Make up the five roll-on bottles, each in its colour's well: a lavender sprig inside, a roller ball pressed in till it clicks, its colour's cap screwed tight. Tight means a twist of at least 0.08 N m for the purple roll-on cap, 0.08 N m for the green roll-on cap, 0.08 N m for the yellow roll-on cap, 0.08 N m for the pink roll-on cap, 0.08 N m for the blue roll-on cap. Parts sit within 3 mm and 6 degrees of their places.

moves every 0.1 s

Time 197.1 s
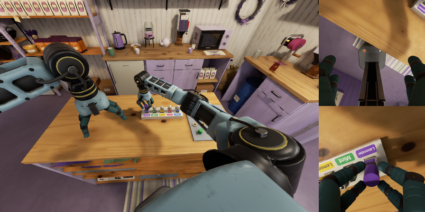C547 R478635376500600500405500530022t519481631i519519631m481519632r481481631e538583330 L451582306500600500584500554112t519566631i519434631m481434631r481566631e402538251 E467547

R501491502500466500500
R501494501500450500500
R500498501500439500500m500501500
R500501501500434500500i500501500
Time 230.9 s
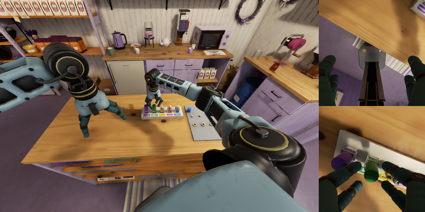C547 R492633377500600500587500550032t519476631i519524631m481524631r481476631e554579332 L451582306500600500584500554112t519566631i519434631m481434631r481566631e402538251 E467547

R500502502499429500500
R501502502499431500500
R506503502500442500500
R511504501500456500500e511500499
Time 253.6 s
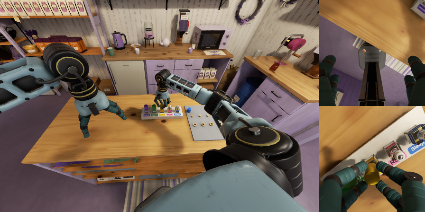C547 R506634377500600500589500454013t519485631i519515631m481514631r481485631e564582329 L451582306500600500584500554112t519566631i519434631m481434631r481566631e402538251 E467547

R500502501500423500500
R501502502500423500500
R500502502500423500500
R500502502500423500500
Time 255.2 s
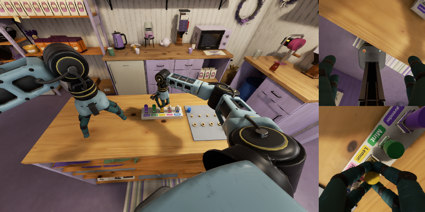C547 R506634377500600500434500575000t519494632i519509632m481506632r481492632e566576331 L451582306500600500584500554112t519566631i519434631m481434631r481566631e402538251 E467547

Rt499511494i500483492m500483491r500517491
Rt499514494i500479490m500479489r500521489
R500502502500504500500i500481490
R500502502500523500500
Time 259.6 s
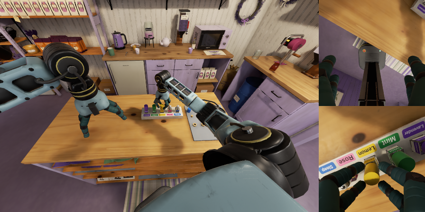C547 R506634377501600500406500534026t518478631i519520631m481520631r481479631e557594324 L451582306500600500584500554112t519566631i519434631m481434631r481566631e402538251 E467547

R500495502499448500500
R501499502499436500500
R501501502499431500500
R501501502500429500500
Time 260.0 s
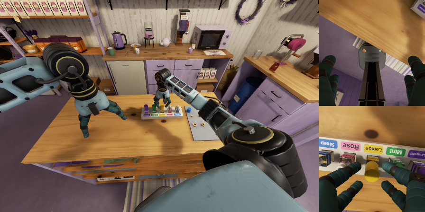C547 R506633377500600500403501474032t518476631i519524631m481524631r481476631e560590326 L451582306500600500584500554112t519566631i519434631m481434631r481566631e402538251 E467547

R500502501500428500500
R500502501500428500500
R500502501500428500500
R500502502500428500500
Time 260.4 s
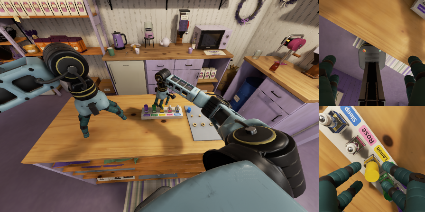C547 R506633377500600501449501414032t518476631i519524631m481524631r481476631e562587327 L451582306500600500584500554112t519566631i519434631m481434631r481566631e402538251 E467547

R500501502500428500500e504493502
R500502502500428500500
R500502502500428500500
R500502502500428500500
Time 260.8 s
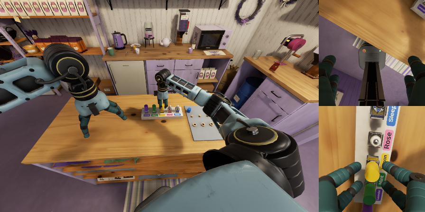C547 R506633377500600501515501401032t518476631i519524631m481524631r481476631e563585328 L451582306500600500584500554112t519566631i519434631m481434631r481566631e402538251 E467547

R501502502500427500500
R501502502500427500500
R501502502500428500500
R500502501500428500500
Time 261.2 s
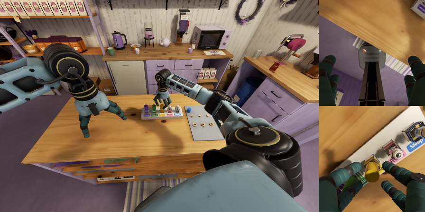C547 R506633377500600501586500448032t518476631i519524631m481524631r481476631e564582329 L451582306500600500584500554112t519566631i519434631m481434631r481566631e402538251 E467547

R500502502500428500500
R500501502500428500500
R500502502500428500500
R500502502500428500500
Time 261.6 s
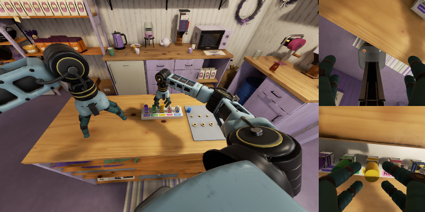C547 R506633377500600500597500523032t518476631i519524631m481524631r481476631e565580330 L451582306500600500584500554112t519566631i519434631m481434631r481566631e402538251 E467547

R500502502500428500500
R501502502500428500500
R502502502500430500500
R506503501499441500500
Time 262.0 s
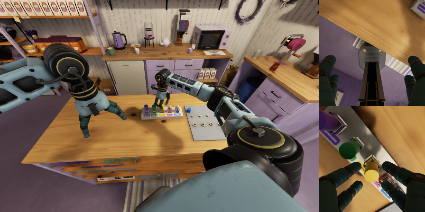C547 R506633377500600500553500585032t518476631i519524631m481524631r481476631e566578330 L451582306500600500584500554112t519566631i519434631m481434631r481566631e402538251 E467547

R510504501499455500500
R513506501500470500500
R513507500500480500500
R510507500500488500500
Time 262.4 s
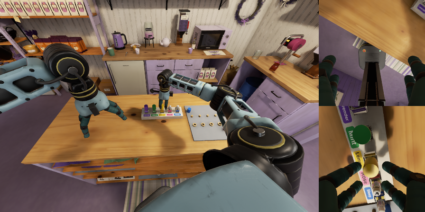C547 R509634377500600500514500599032t518476631i519524631m481524631r481476631e569577330 L451582306500600500584500554112t519566631i519434631m481434631r481566631e402538251 E467547

hold
R502503502
Rt500505500i500495500m500496500r500505500
hold
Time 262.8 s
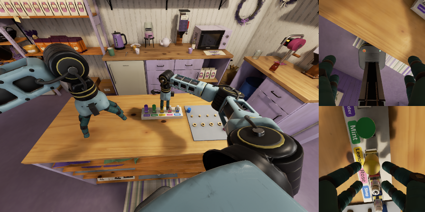C547 R511635377500600500509500600031t518477631i519523631m481524631r481477631e570577330 L451582306500600500584500554112t519566631i519434631m481434631r481566631e402538251 E467547

Rt500505500i500495500m500496500r500505500
Rt500505500i500495500m500496500r500505500
Rt501500500i500499500m500496500r500505500
Rm500496501r500505500
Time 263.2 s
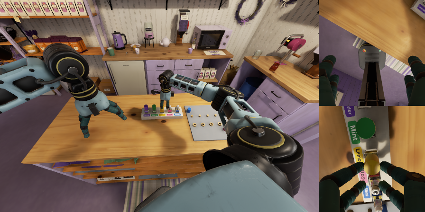C547 R511635377500600500509500600023t518481632i519520632m481519631r481483631e570577330 L451582306500600500584500554112t519566631i519434631m481434631r481566631e402538251 E467547

Rt500499500m500496501r500505500
Rm500496500r500505500
Rm500494500r500505500
Rm500494500r500505500
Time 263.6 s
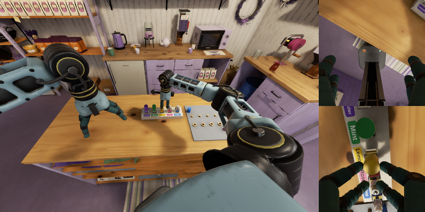C547 R511635377500600500509500600024t518479632i519520631m481514631r481489631e570577330 L451582306500600500584500554112t519566631i519434631m481434631r481566631e402538251 E467547

Rm500495500r500505500
Rm500494500r500505500
Rm500494500r500505500
Rt500505498i500494498m500495497r500505497
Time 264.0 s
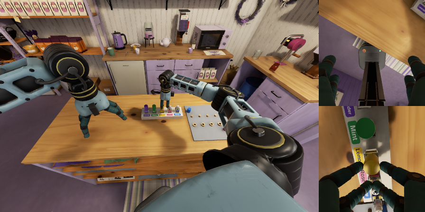C547 R511635377500600500509500600024t518479632i519520631m481508631r481493631e570577330 L451582306500600500584500554112t519566631i519434631m481434631r481566631e402538251 E467547

Rt500513495i500481493m500484491r500516491
Rt500520492i500471486m500474483r500526483
Rt500521491i500469484m500472481r500528481
Ri500469484
Rm500473482
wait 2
R500502500500508500500
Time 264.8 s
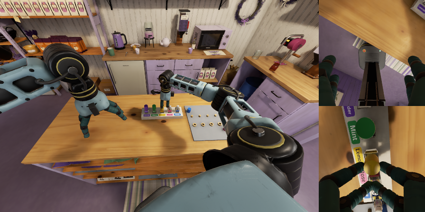C547 R511635377500600500509500600019t518482630i519518631m481506630r481496630e570577329 L451582306500600500584500554112t519566631i519434631m481434631r481566631e402538251 E467547

R500502499500516500500
R500502498500522500500
R499502498499525500500e501505498
R499502498499526500500
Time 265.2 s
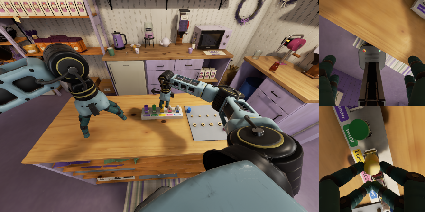C547 R510635376500600500528500596019t518482630i519518631m481506630r481496630e570577329 L451582306500600500584500554112t519566631i519434631m481434631r481566631e402538251 E467547

R498502498499526500500
R498502498500526500500
R498502498500526500500
R498502498500526500500
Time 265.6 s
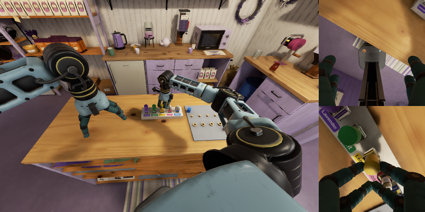C547 R510635375500600500554500584019t518482630i519518631m481506630r481496630e570579329 L451582306500600500584500554112t519566631i519434631m481434631r481566631e402538251 E467547

R498502498500526500500
R498502499500526500500
R497503499500526500500
R497503499500526500500
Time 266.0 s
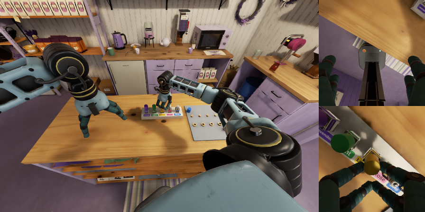C547 R509635374500600500575500566019t518482630i519518631m481506630r481496630e570579329 L451582306500600500584500554112t519566631i519434631m481434631r481566631e402538251 E467547

R497503499500526501500
R497503499500526501500
R497502500499526500500
R496502500499526500500
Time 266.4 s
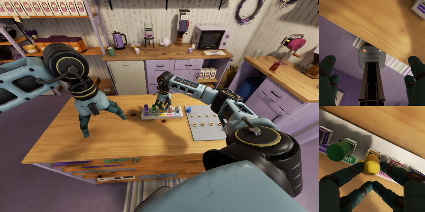C547 R508635373499600500590500543019t518482630i519518631m481506630r481496630e570580328 L451582306500600500584500554112t519566631i519434631m481434631r481566631e402538251 E467547

R496503500499526500500
R496503501500526500500
R496503501500525500500
R497503501500519500500
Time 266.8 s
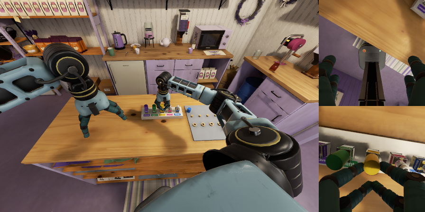C547 R507635373500600500599500517019t517482630i519518631m481506630r481496630e568581329 L451582306500600500584500554112t519566631i519434631m481434631r481566631e402538251 E467547

Rt501519492i499468483
hold
hold
hold
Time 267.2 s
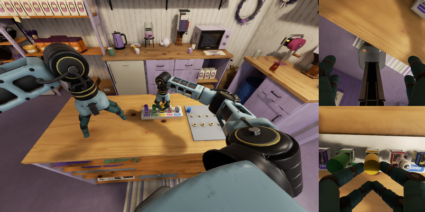C547 R506635373500600500600500507019t517482630i519518631m481506630r481496630e568581328 L451582306500600500584500554112t519566631i519434631m481434631r481566631e402538251 E467547

hold
Rt501510496i499483493m500485492r500514492
Rt500499500i500499500m500499500r500499500
Rt500498500i500502500m500502500r500498500
Rt500496500i500504500m500504500r500496500
R500503502t500494500i500506500m500512500r500489500
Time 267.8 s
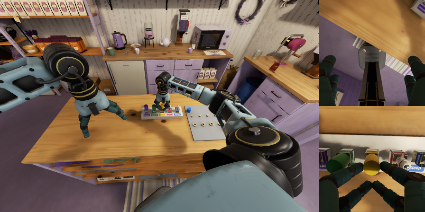C547 R506635373500600500600500507025t517479630i519520631m481508630r481493630e568581328 L451582306500600500584500554112t519566631i519434631m481434631r481566631e402538251 E467547

Rt501493500i500506500m500513500r500486500
Rt501498501i500501500m500511501r500488501
Rt501503501
Ri500498500m500503500r500496500
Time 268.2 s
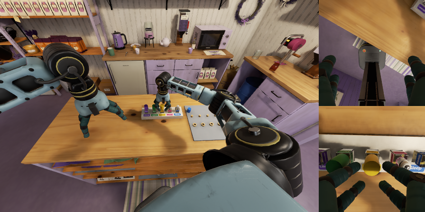C547 R506635373500600500600500507033t518475631i519524631m481520631r481480631e568581328 L451582306500600500584500554112t519566631i519434631m481434631r481566631e402538251 E467547

Rt500502500m500502500
R500502505
R500501509
R500499513
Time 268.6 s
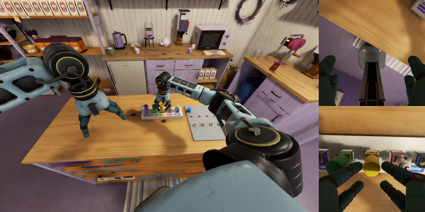C547 R506635373500600500600500507029t518477631i519523631m481522631r481478631e567581329 L451582306500600500584500554112t519566631i519434631m481434631r481566631e402538251 E467547

R499496515
R499495514
hold
hold
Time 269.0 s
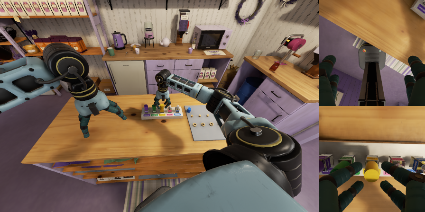C547 R506633377500600500600500507029t518477631i519523631m481522631r481477631e565580329 L451582306500600500584500554112t519566631i519434631m481434631r481566631e402538251 E467547

hold
hold
R502492501
R507484500500499500500t500497500i500503500m500504500r500496500
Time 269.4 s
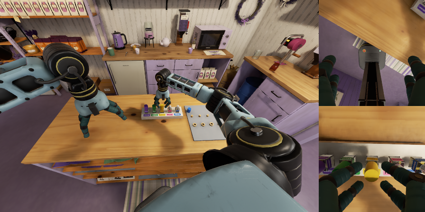C547 R506632377500600500600500507030t518477631i519523631m481522631r481477631e565580330 L451582306500600500584500554112t519566631i519434631m481434631r481566631e402538251 E467547

R524482494500496500500
R544487488500494500500r500497500
R560495482499492500500
R569500480499491500500
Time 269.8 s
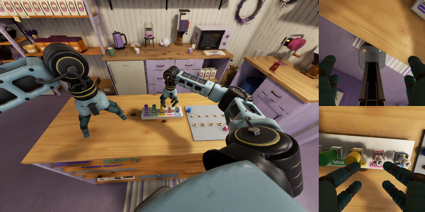C547 R519628373499600501599500513035t518474631i519526631m481526631r481474631e576577327 L451582306500600500584500554112t519566631i519434631m481434631r481566631e402538251 E467547

R572505478499490500500
R572507478499490500500
R573509477499490499500
R573509477499490499500
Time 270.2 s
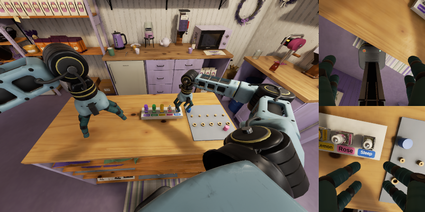C547 R541629366499600501597500523035t518474631i519526631m481526631r481474631e595566317 L451582306500600500584500554112t519566631i519434631m481434631r481566631e402538251 E467547

R573510477499490499500
R573510478499491500500
R573511478499491500500
R573512479499491500500
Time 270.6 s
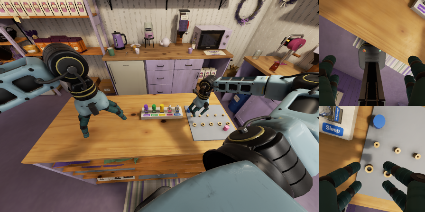C547 R564632359499600501594500533035t518474631i519526631m481526631r481474631e605547306 L451582306500600500584500554112t519566631i519434631m481434631r481566631e402538251 E467547

R572512479499491500500
R572513479499491499500
R572514479500491499500
R572515479500491499500
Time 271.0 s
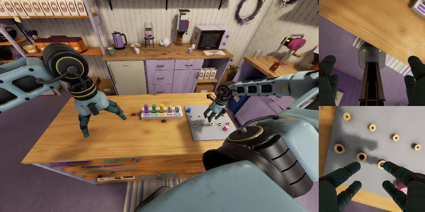C547 R586636351500600500590500543035t518474631i519526631m481526631r481474631e607536298 L451582306500600500584500554112t519566631i519434631m481434631r481566631e402538251 E467547

R571516479500491500500
R568516480500490499500
R557517483500490499500
R544516487500491499500
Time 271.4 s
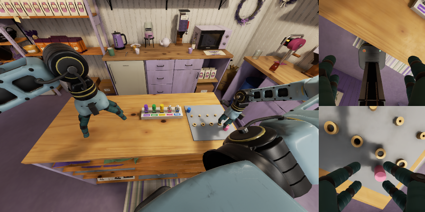C547 R606641345500600500585500552035t518474631i519526631m481526631r481474631e608533293 L451582306500600500584500554112t519566631i519434631m481434631r481566631e401538251 E467547

R527512493499493499500
R515508497
hold
hold
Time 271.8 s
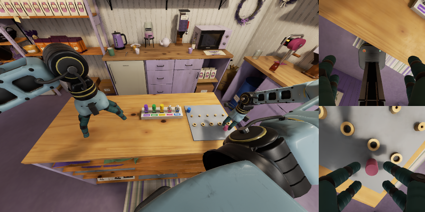C547 R611643343500600500583500556035t518474631i519526631m481526631r481474631e609534292 L451582306500600500584500554112t519566631i519434631m481434631r481566631e401538251 E467547

R500502502500500500500
R500502502
R500503502t500506500i500494500m500494500r500506500
R500508502t500512500i500488500m500488500r500512500
R500513502t500512500i500488500m500488500r500512500
R500517502t500502499i500497499m500497499r500503499
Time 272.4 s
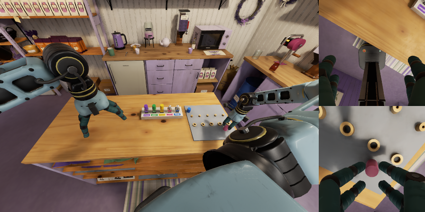C547 R611644343500600500583500556016t518484631i519517631m481517631r481483631e609535293 L451582306500600500584500554112t519566631i519434631m481434631r481566631e402538251 E467547

R501518502t500505498i500492497m500492497r500508497
R501517501t500505500i500495500m500495500r500504500
R501513501t500503501i500497501m500497501r500503501
R501509501t500503501i500498501m500498501r500501501
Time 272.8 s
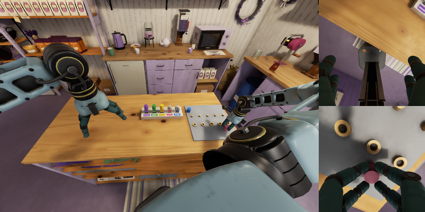C547 R611649343500600500583500556006t518489631i519512630m481512631r481488630e609537295 L451582306500600500584500554112t519566631i519434631m481434631r481566631e401538251 E467547

Rt500504501i500496501m500496501r500503501
Rt500505500m500495500r500504500
Rt500505500i500495500m500495500r500504500
R500502502i500495500m500495500r500505500
